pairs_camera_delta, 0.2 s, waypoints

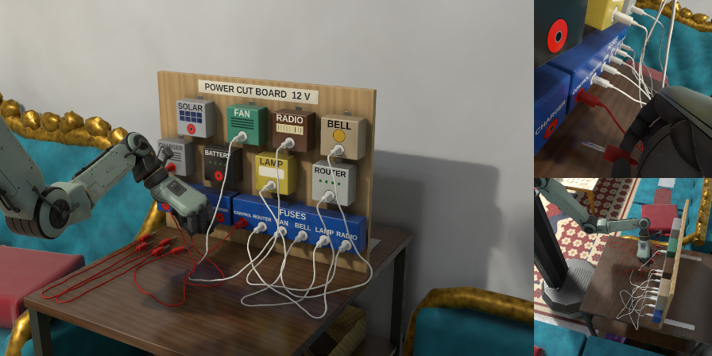R -166 138 1600, 18 85 49, 83 14 -55, 1, tips 24 41 128, 25 69 131, 8 54 76, -14 52 68. Base. Camera 694, -1 -95 -31

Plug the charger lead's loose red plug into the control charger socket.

position x=+8 y=-3 z=+16 rotation rx=+0.0 ry=-0.1 rz=+0.0 grip=-1 thumb thumb_x=+2 thumb_y=+21 thumb_z=-12 index index_x=+4 index_y=-22 index_z=-14 middle middle_x=+0 middle_y=-1 middle_z=+1 ring ring_x=+0 ring_y=+0 ring_z=+0 | base forward=+0 left=+0 turn_left=+0.0
